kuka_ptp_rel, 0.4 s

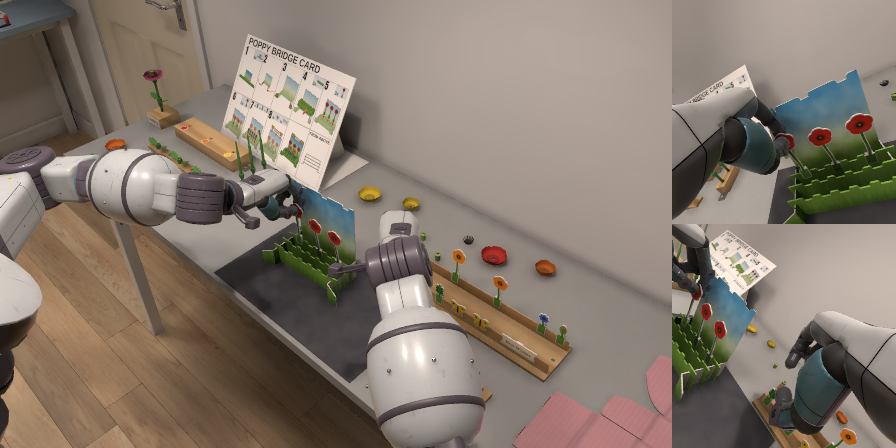R joints 108 32 -65 104 59 -52 22, 815 88 147, 25 28 -93, 62 69 38, 18, tips 24 32 133, 25 85 135, 9 55 92. L joints 98 68 -59 132 28 -91 84, 713 336 126, 35 10 -93, -82 -45 -35, 0, tips 29 -76 142, 31 -90 156, 8 -54 93. Torso joints 290. Base. Camera 322 -577 922, 37 67 -64, 85 -52 -4

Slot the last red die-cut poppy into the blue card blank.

R: GRIP(17.7)
L: PTP_REL {A1 -1.03, A2 -0.10, A3 -0.30, A4 -0.45, A5 -1.11, A6 0.81, A7 0.35}
